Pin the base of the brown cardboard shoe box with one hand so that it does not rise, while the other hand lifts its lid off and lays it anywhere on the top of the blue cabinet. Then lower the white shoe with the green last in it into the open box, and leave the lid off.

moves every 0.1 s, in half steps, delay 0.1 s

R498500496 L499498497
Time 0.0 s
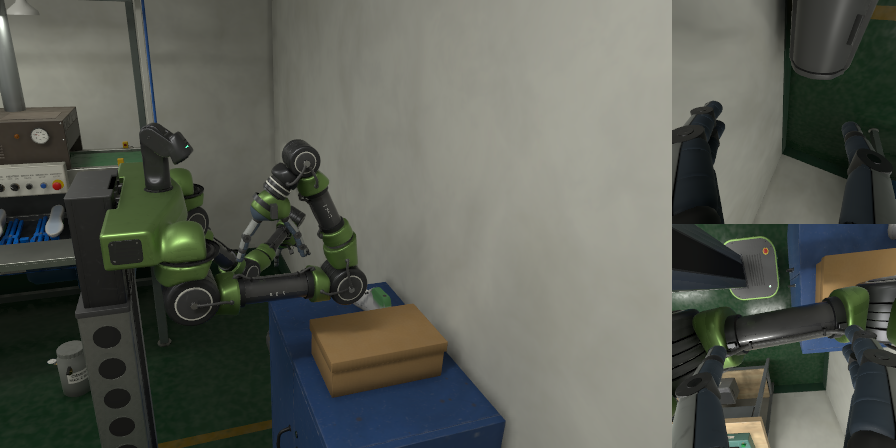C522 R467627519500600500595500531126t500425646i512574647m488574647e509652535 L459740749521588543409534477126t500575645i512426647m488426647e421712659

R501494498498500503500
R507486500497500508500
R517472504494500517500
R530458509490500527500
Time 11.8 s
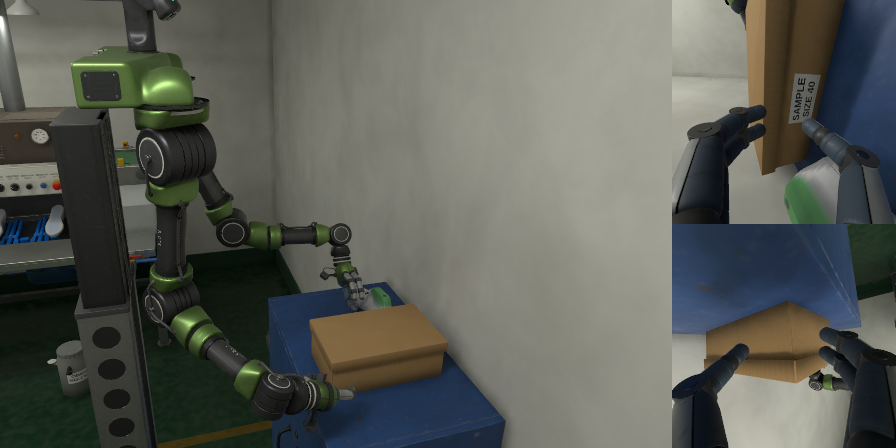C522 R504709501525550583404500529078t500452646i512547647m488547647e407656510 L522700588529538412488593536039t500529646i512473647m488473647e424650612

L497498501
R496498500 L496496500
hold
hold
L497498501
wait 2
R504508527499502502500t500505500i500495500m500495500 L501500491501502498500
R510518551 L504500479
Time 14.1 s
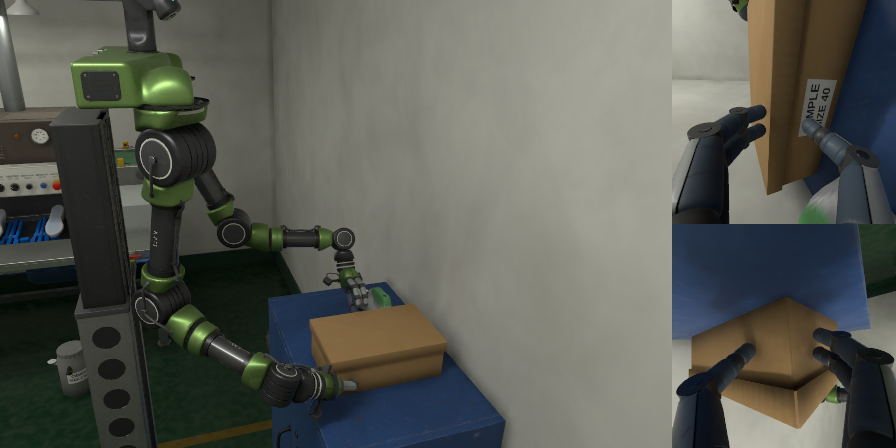C522 R507713515526550583405500530063t500459646i512540647m488540647e402655508 L524700579528537412489593536039t500529646i512473647m488473647e426649609

Ri500499500m500499500 L509498463
L505498477
hold
hold
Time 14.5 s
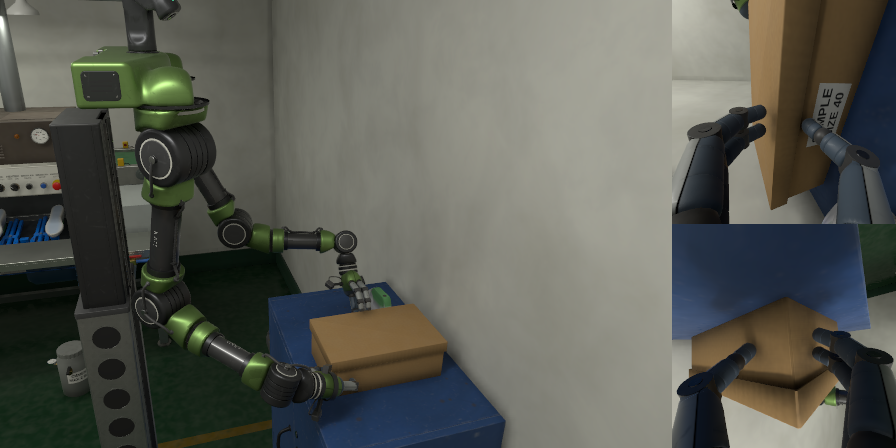C522 R507713515526550583405500530062t500460646i512539647m488539647e402655508 L526700573528537412489593536039t500529646i512473647m488473647e427649608

hold
hold
Rt500505500i500495500m500495500 Lt500494500i500505500m500505500
R498500499
R498502499t500501500i500495500m500495500 Li500505500m500505500
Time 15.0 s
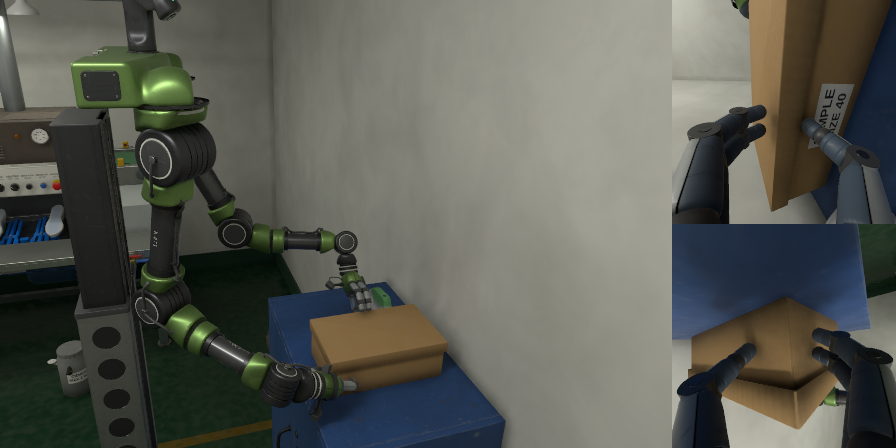C522 R507713515526550583405500530060t500461646i512538647m488538647e402655508 L526700573528537412489593536038t500528646i512473647m488473647e428648607

Rt500499500i500495500m500500499 Lt500500499i500505500m500505500
R497502501i500495500 Lt500501500i500505500m500505500
R499502502t500499500i500494500m500501500 Li500505500m500505500
R499502502i500494500 Li500505500m500505500
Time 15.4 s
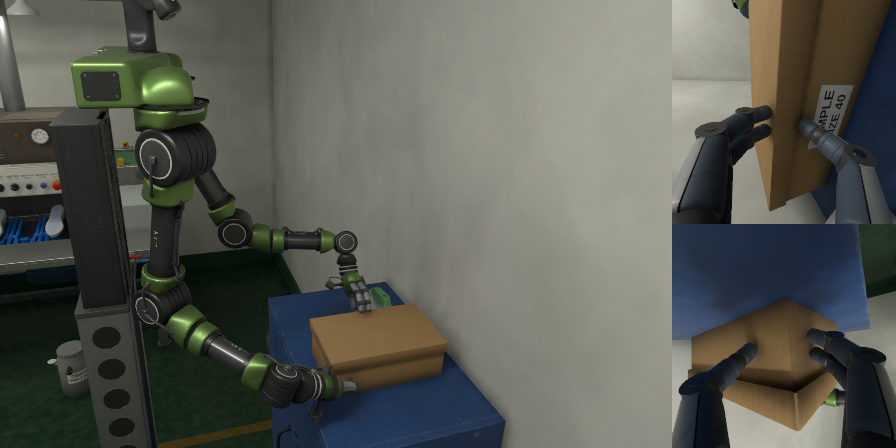C522 R507714515526550583405500530055t500462646i512532647m488536646e403655508 L526700573528537412489593536029t500526646i512479647m488479647e428648607

R497502501i500494500 Li500506500m500506500
R497502501i500494500 Lt500495499i500503499m500503499
R498502499t500502500i500499500m500499500 Lt500492497i500504498m500504498
R498502499 Lt500491497i500505498m500504498
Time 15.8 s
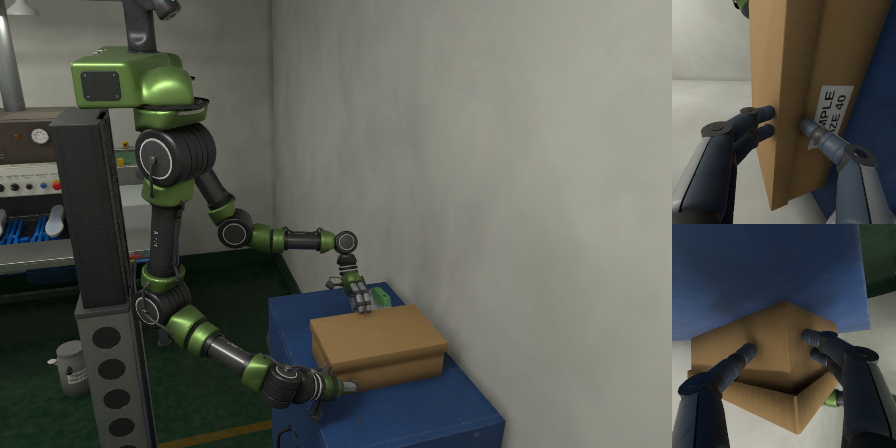C522 R507714515526550583405500530054t500461646i512526647m488537647e403655508 L526700572528537412489593536027t500527646i512482647m488483647e428648607

R498502499m500498500 L497496501t500492498
R497502501i500499499 L498484499m500505498
L497470498m500504499
L497452498500500500500m500503499
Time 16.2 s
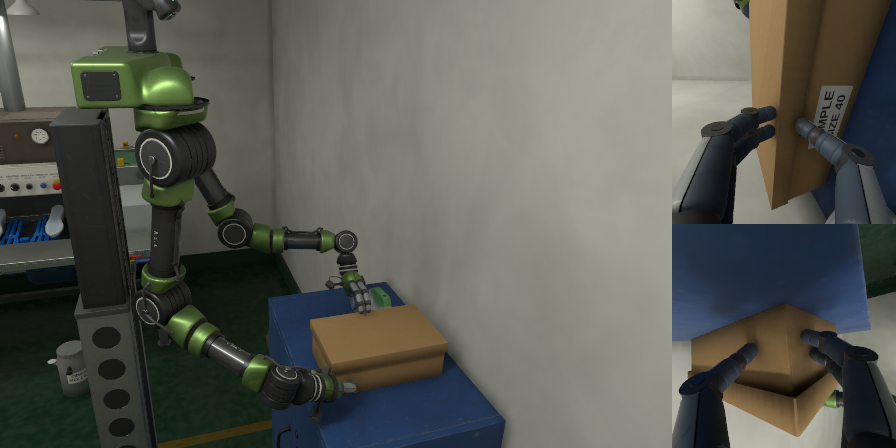C522 R507715515526550583405500530052t500462646i512526647m488536647e403655508 L526699573528537412489593536019t500521644i512484646m488484646e427649607

L498436499t500496499i500503499m500503499
L498428499t500495499i500503499m500503499
L497428501t500494498i500504498m500504499
Rt500502500 L497446501t500493498i500505498m500505499
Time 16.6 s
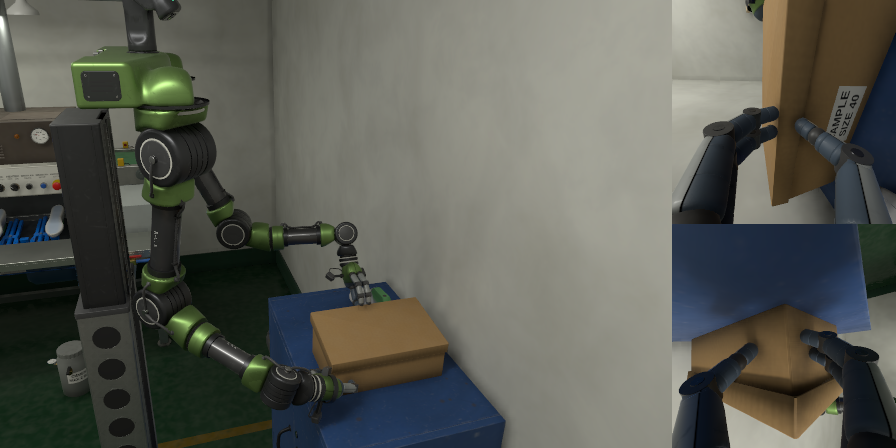C522 R507715515526550583405500530051t500462646i512526646m488535647e403655508 L526691572528538412489593536017t500521644i512486646m488486645e426649607

L497468501t500492498i500506498
Lm500506498
Ri500499500m500499500 Lt500492497i500506498
Lt500494498i500505499m500506498
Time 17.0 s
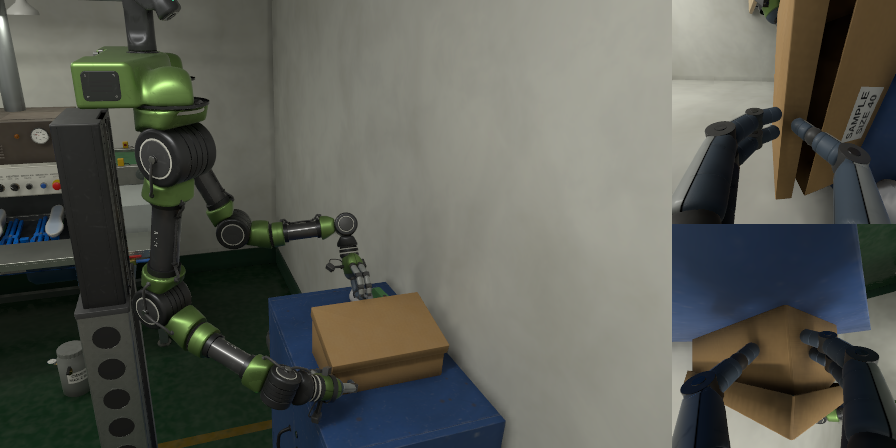C522 R507715515526550583405500530050t500464646i512526646m488535647e403655508 L526684572528538412489593536008t500515643i512490644m488490645e426649607

Rt500505500i500495500m500495500 Lt500503503i500498503m500498503
Ri500500501m500495500 Lt500503504i500499503m500499503
Rt500500499i500501500m500494500 Lt500502503i500500502m500499502
Rt500500499i500499499m500500499 Lt500498501i500504501m500503501
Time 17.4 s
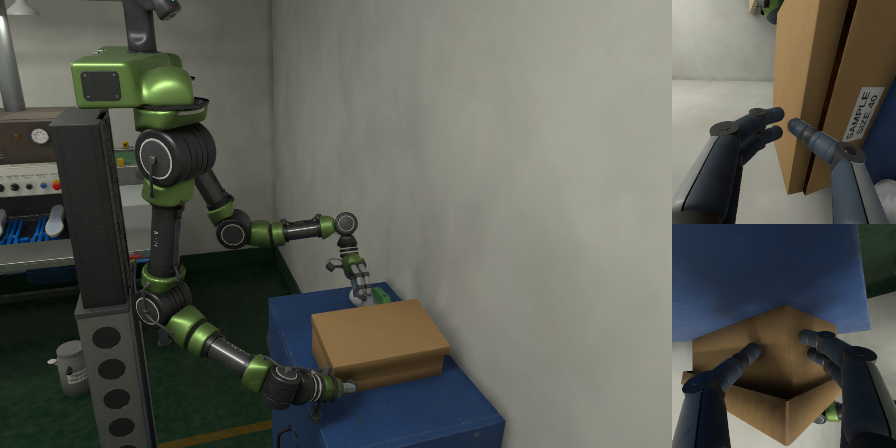C522 R507715515526550583405500530045t500466646i512524647m488532647e403655508 L526684572528537412489593536006t500514644i512491646m488491646e426649607

Ri500499499 Lt500496500i500505500m500504500
Rt500502500i500498500m500500499 Lt500495500m500504500
Ri500500501 Lt500495500
Ri500504500m500499500 Lt500495500
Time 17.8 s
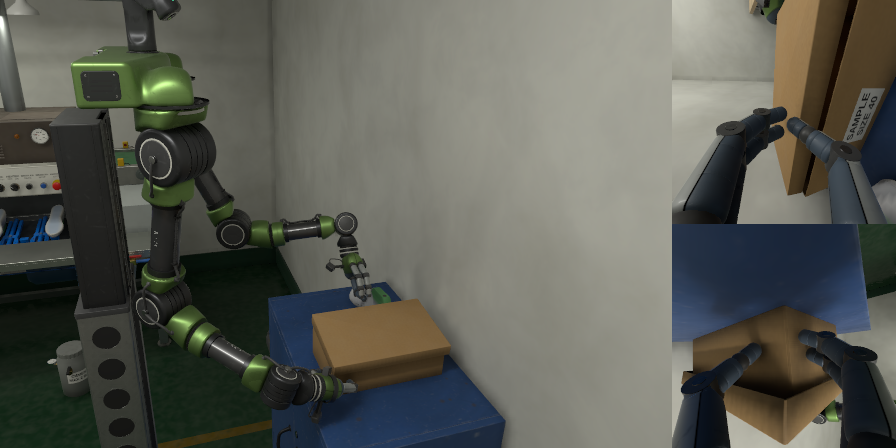C522 R507715515526550583405500530045t500466645i512524646m488532646e403655508 L526684572528537412489593536000t500511645i512495647m488494647e426649607

Ri500507500 Lt500501500i500495500m500495500
L497500501504500500500t500511500i500486500m500487500
L497502501509500504500t500520500i500480500m500480500
Ri500502500 L498504499518500505500t500518500i500480500m500481500
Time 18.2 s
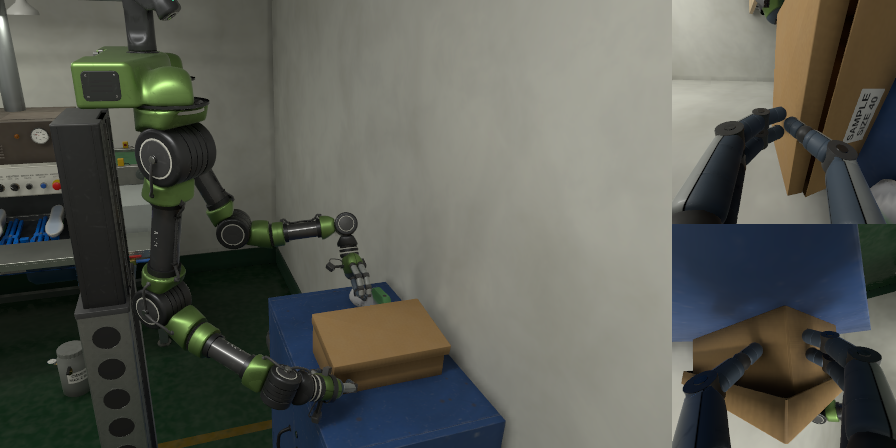C522 R507715515526550583405500530046t500467645i512529647m488531646e403655508 L526684573528538412489593536002t500511645i512492646m488491646e426649607

L500508500526500507500t500512500
L499510497532500509500m500493500
L499512497536500511500
L499512497536500511500
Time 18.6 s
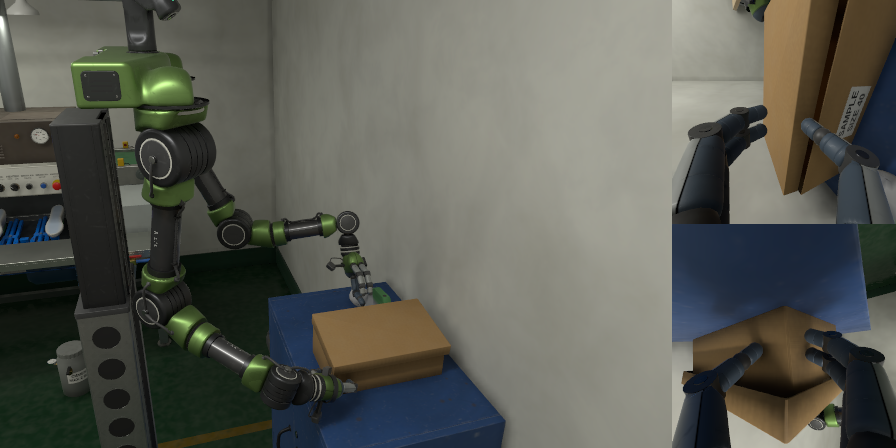C522 R507715515526550583405500530046t500468645i512531647m488531646e403655508 L526686573527549417486587547038t500528646i512473646m488473646e428648606

L499512497536500511500
L498510499531500511500
L498508499528500508500
L498512499
